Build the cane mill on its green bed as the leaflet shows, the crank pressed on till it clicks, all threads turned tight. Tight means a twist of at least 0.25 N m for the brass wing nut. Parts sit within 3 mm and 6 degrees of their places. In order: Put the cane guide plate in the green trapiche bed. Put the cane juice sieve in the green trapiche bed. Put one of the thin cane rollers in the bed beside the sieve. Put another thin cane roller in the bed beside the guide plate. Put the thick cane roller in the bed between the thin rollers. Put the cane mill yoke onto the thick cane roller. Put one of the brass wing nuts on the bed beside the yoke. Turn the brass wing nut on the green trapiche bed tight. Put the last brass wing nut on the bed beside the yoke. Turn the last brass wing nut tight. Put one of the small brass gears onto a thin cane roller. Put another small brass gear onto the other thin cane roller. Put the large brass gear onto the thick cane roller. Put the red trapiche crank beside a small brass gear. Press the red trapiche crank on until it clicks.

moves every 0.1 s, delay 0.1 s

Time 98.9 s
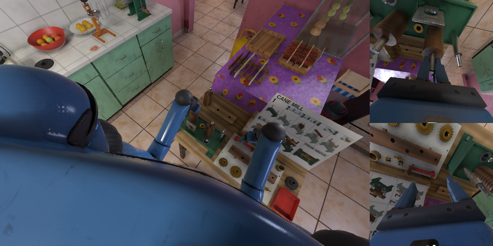C563 R587674314507598518401504516076e558651236 L516670362528590534423500563016e462651281

L500502499502500499500
L500503499
L500503499
L500503499
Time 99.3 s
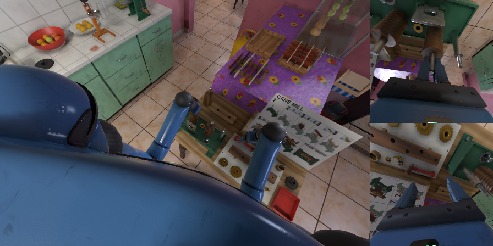C563 R587674314507598518401504516076e558651236 L516671362528589535423500563016e462652279

L500503499
L500503500
L500503500
L500503500
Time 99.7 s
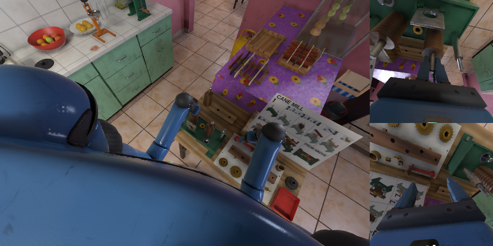C563 R587674314507598518401504516076e558651236 L516673362528589535423500563016e461652279

L500503500
L500503500
L500503500
L500503499501500499500
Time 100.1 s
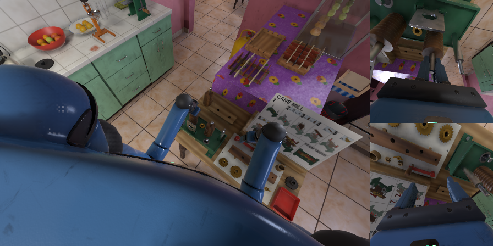C563 R587674314507598518401504516076e558651236 L516675362528589535423500563016e461652278

L500502499
L500501500
hold
hold
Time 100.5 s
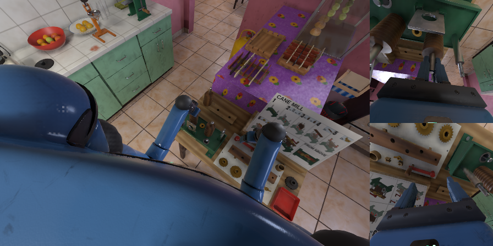C563 R587674314507598518401504516076e558651236 L516677362529589535423500563016e460652278

L500500500500500500518
hold
hold
hold
hold
